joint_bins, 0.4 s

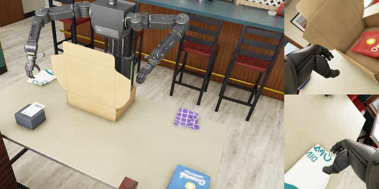R joints 76 58 -101 85 77 -56 33, 515 -337 76, -42 0 -91, 91 0 -42, 53, tips 12 6 104, 17 72 105, 4 72 105, -10 74 103, -23 73 92. L joints 55 109 -85 126 60 -10 25, 391 404 202, 25 -6 -97, -93 25 -26, 40, tips 13 -13 104, 17 -66 106, 4 -66 105, -11 -66 102, -23 -68 92. Torso joints 788. Base. Camera 1626 882 1031, -77 -28 -58, -41 91 9

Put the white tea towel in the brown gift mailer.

117 132 127 134 99 157 147 127 128 129 128 128 128 129 128 127 128 128 126 128 128 128 128 128 128 128 128 128 128 128 128 128 128 128 128 128 128 128 128 128 128 128 128 128 128 128 128 128 128 128
